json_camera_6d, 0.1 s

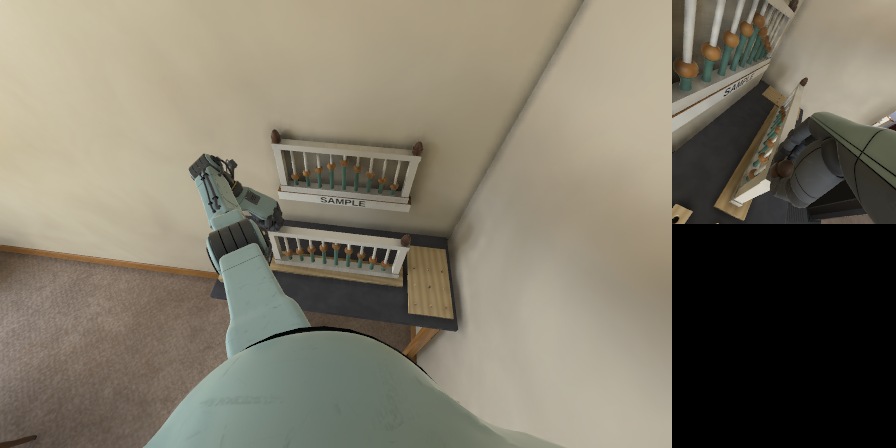R -227 -2 937, 1 61 79, 98 16 -13, 22, tips 19 34 149, 31 75 150, 8 76 149, -14 52 68. Base. Head -9 53. Camera 1803, 0 -61 -79
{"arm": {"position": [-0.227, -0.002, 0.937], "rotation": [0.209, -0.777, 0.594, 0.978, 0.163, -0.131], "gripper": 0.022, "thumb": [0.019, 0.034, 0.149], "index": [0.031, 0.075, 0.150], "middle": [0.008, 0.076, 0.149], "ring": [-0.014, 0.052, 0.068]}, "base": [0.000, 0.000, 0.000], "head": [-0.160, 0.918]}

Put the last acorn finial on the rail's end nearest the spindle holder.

{"arm": {"position": [-0.227, -0.004, 0.937], "rotation": [0.127, -0.787, 0.603, 0.992, 0.101, -0.077], "gripper": 0.023, "thumb": [0.019, 0.033, 0.149], "index": [0.031, 0.076, 0.150], "middle": [0.008, 0.077, 0.149], "ring": [-0.014, 0.052, 0.068]}, "base": [0.000, 0.000, 0.000], "head": [-0.159, 0.918]}
